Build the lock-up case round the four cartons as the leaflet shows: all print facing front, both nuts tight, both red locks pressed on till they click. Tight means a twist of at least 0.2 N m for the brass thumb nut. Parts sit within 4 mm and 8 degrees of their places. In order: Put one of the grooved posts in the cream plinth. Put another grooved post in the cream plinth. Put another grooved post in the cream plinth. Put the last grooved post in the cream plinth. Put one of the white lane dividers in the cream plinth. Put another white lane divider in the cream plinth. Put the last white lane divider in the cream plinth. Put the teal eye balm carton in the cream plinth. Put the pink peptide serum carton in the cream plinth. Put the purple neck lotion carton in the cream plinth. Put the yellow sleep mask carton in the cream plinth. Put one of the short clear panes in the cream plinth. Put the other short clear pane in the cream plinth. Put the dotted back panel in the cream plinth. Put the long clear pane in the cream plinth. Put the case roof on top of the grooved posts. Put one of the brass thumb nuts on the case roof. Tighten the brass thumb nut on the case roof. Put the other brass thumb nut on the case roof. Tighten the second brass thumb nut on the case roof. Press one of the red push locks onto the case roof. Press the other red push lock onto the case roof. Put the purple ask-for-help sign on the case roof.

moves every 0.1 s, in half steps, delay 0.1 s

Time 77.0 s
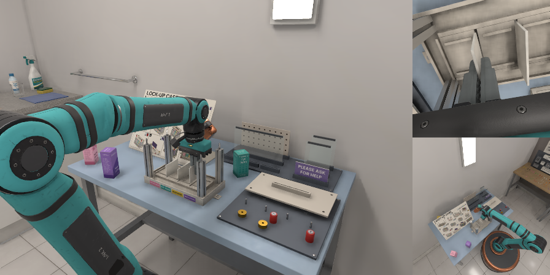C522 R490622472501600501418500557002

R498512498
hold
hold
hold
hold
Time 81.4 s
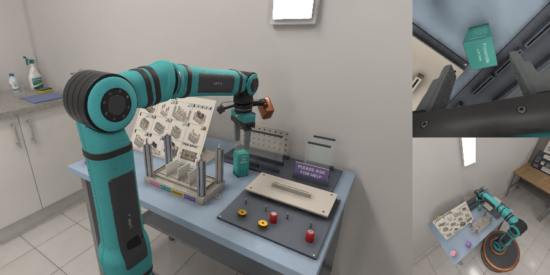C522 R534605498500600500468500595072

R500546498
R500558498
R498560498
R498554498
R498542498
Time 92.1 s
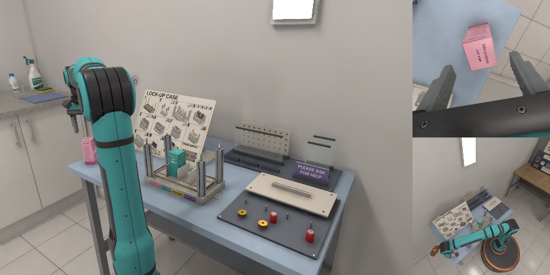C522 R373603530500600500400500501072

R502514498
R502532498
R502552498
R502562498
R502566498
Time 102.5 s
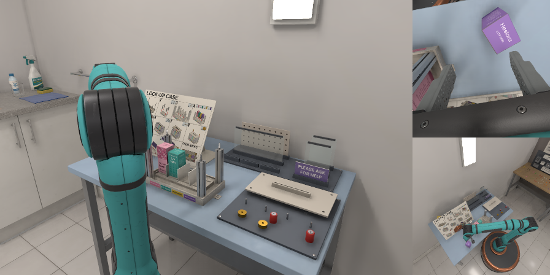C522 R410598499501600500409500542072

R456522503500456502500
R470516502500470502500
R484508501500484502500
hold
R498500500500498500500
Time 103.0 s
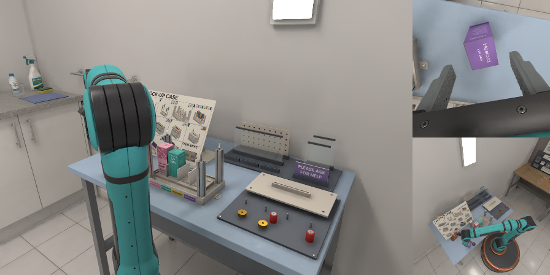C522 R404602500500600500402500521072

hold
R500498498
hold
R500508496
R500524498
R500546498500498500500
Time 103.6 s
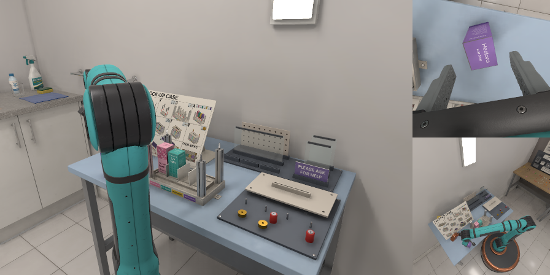C522 R404603500500600500402500521072

R500562498
R500572498
R500570498
R500560498
R500546498
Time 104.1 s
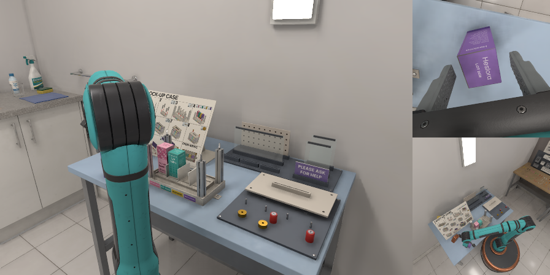C522 R404616500500600500402500520072

R500528498
R502514496
hold
hold
R500498498502500500460
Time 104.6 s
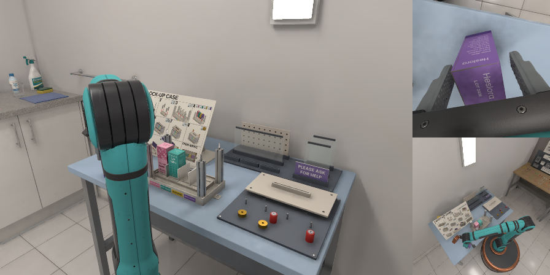C522 R404621500500600500402500520072

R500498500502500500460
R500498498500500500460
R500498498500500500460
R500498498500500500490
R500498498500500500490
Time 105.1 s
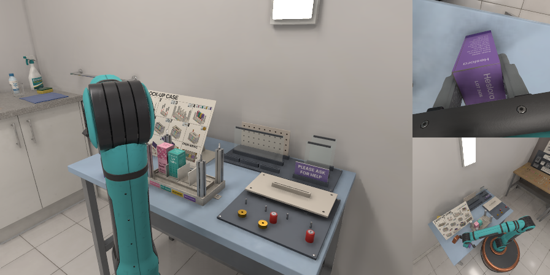C522 R404621500500600500402500520043

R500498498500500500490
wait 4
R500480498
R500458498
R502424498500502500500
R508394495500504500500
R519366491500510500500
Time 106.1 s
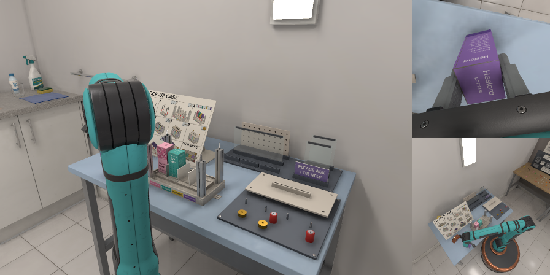C522 R404614500500600500402500520044

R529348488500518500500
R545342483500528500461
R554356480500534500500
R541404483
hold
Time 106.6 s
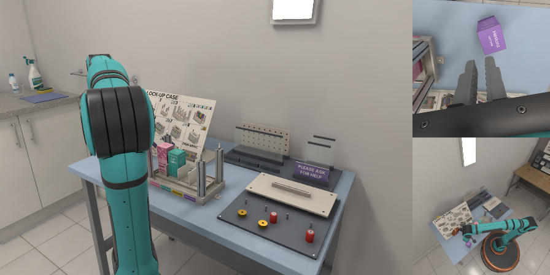C522 R412584497499600501407499536000

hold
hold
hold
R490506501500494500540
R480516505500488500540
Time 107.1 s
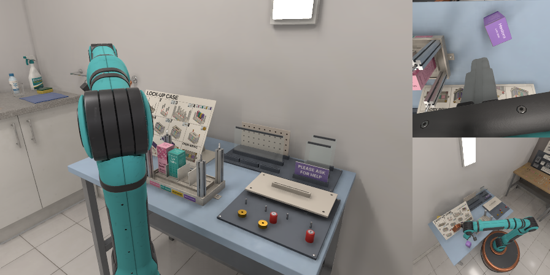C522 R413581497500600500408500539000

R465546510500480500540
R459572511500476500540
R459588511500476500528
R469586508500482500500
R480570505500488500500
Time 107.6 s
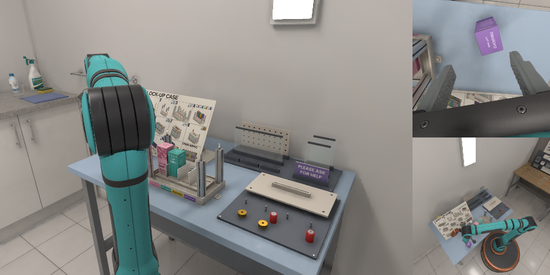C522 R407591499500600500404500527072

R490550501
R496528500
hold
hold
hold
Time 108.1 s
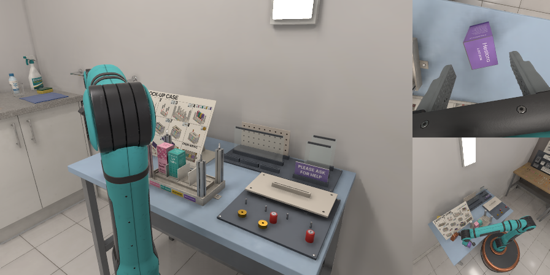C522 R404602500500600500402500521072

R500516498
R500534498500498500500
R500558498
R500568498
R500572498
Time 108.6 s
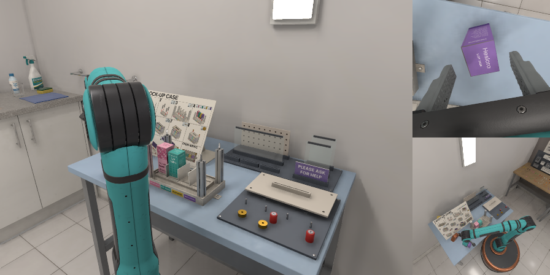C522 R404610500500600500402500521072

R500568498
R500554498
R500540496
hold
R500508496
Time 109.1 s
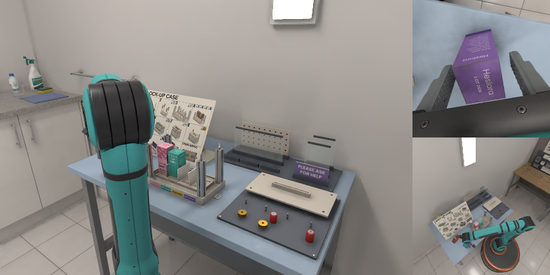C522 R404621500500600500402500521072

R500500498
R500498498502500500460
R500498498502500500460
R500498498502500500460
R500498498500500500460
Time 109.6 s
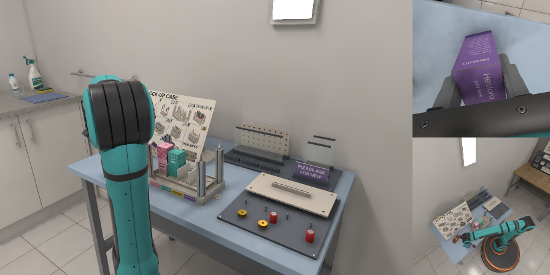C522 R404621500500600500402500521043

R500498498500500500490
R500498498500500500490
R500498498500500502490
hold
hold
R500498498500500500500
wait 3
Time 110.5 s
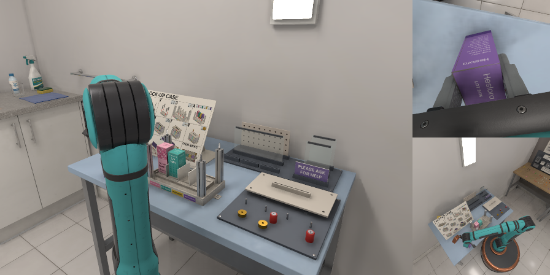C522 R404621500500600500402500521043

R500480498
R502460498
R504424498500502500500
R508394495500504500500
R517364493500510500500
R527346488500518500500
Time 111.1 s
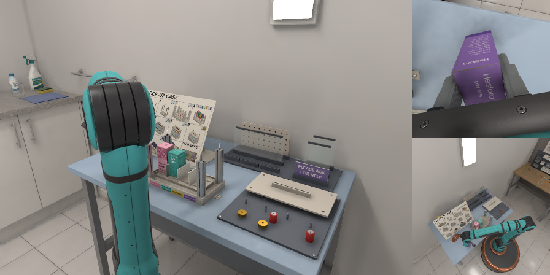C522 R405609499500600500402500522043

R545340483500528500500
R562342476500538500500
R582354468500550500500
R601368463500562498500
R619388456498574498500
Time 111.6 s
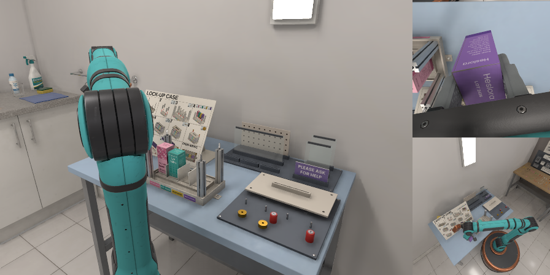C522 R416577495499600500411499546043

R634406453498582498500
R642432450498586498500
R644452448500588498500
R642476450500588498500
R638492452500586498500
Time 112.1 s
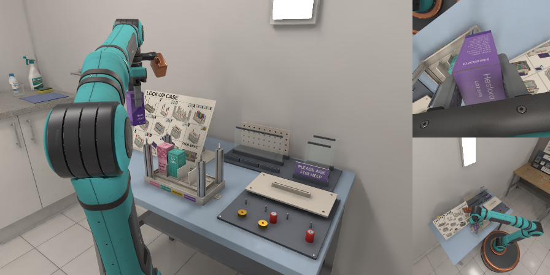C522 R441562487498600500446499584043

R636510453498584496500
R634526453498584496500
R634542453498584496500
R634558453498582498500
R629576455498580498500
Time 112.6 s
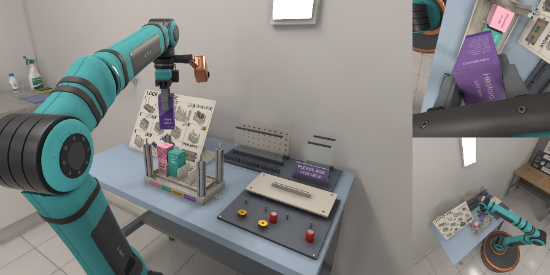C522 R469564477499600501505499600043

R615592458498572498500
R597602465498560498500
R570602475498542498500
R545592483498528498500
R525572490
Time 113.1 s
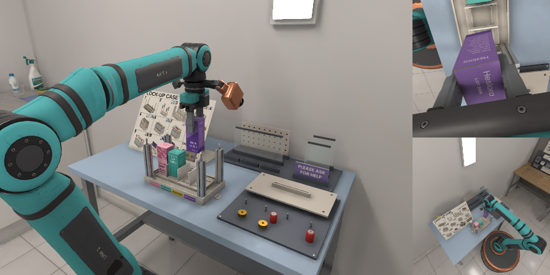C522 R492582469498600501551500586043

R513552493500508498500
hold
R502512498500502498500
hold
hold
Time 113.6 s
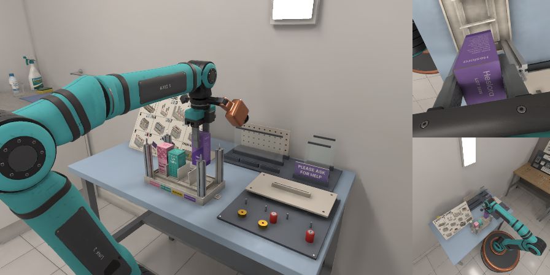C522 R495593468500600500557500582043

hold
R498510498
R498524498
R498534498
R498534500
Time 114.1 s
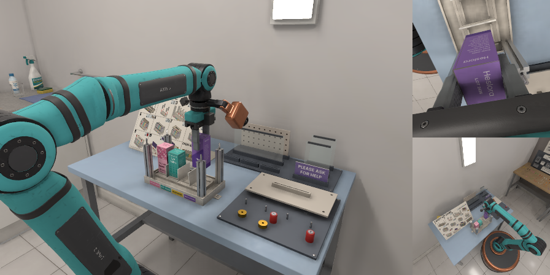C522 R495595468500600500557500582043

R498528498
R498522498
hold
hold
R500500500
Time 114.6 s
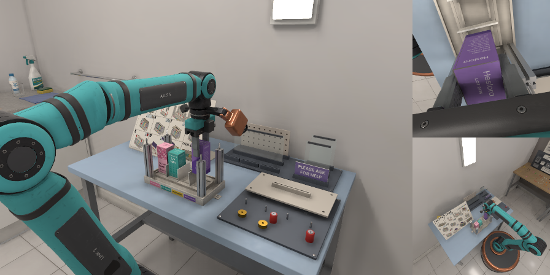C522 R495601468500600500557500582043

hold
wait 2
R498508498
R498520498
R498534498
R500542498
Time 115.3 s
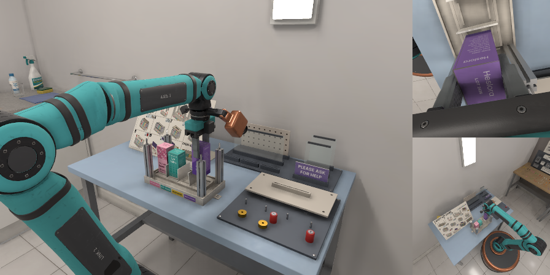C522 R495603468500600500557500582043

R500542498
R500534498
R500526498
R498520498
hold
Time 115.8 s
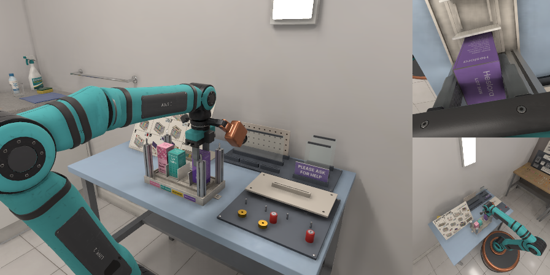C522 R495611468500600500557500582043

R498504500
hold
hold
R500498498
R500498498500500500513
hold
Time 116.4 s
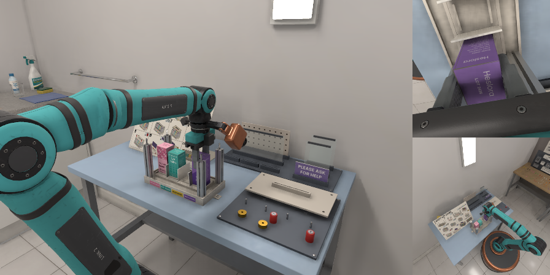C522 R495612468500600500557500582043

hold
hold
R500496498
R500480498
R500460498
R498440498
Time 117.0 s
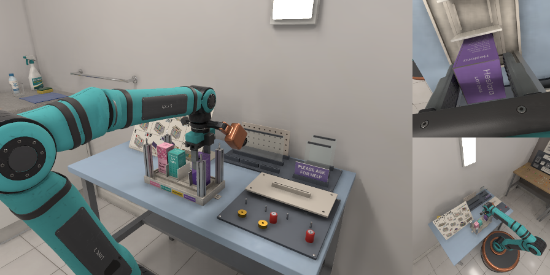C522 R495611468500600500557500582056

R498428500
R498434504500498500500
R497442514500494500500
R491446537500484500500
R487440565502472500500
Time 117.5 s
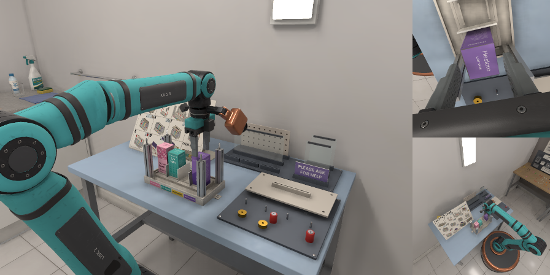C522 R495599469500600500556500583056

R479432599502458500500
R473426622502446502538
R468426640504438502500
R466428646504432500500
R463432650504430500500
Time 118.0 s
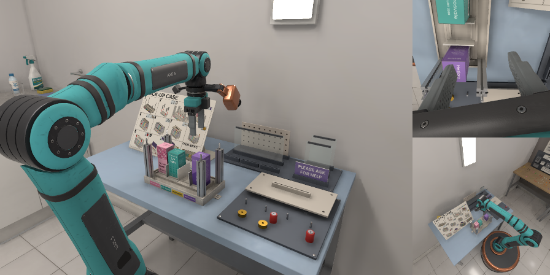C522 R490584492500600501525499597090

R461436652504428500500
R459442654504426500500
R459446656506422500500
R457452655506420498500
R457456657506418498500
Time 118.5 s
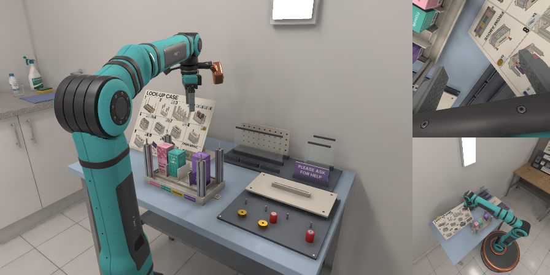C522 R483572521500600502477498597094

R455462659506416498500
R455468659506414498500
R455478661506412498500
R453486661506412496500
R453496661506410496500
